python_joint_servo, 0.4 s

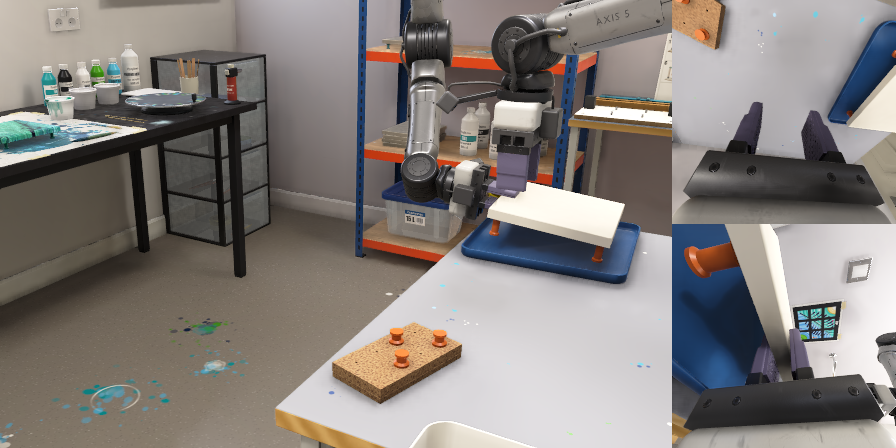R joints -15 12 -53 69 91 -73 141, -22 45 73, -63 77 -10, -6 7 100, 16. L joints -6 66 -57 134 26 -72 16, 167 297 204, 0 1 -100, -78 -62 -1, 50. Torso joints 623. Base. Camera 757 1032 462, -38 -86 -34, -92 40 0
right.servo_j([-0.257, 0.208, -0.924, 1.213, 1.587, -1.267, 2.460])
right.gripper.move(0.016)
left.servo_j([-0.101, 1.158, -0.994, 2.336, 0.447, -1.260, 0.278])
left.gripper.move(0.050)
torso.move(0.623)
base.move(0.000, 0.000, 0.000)

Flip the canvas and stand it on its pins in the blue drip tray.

right.servo_j([-0.242, 0.187, -0.920, 1.149, 1.595, -1.274, 2.417])
right.gripper.move(0.010)
left.servo_j([-0.101, 1.158, -0.994, 2.336, 0.447, -1.259, 0.278])
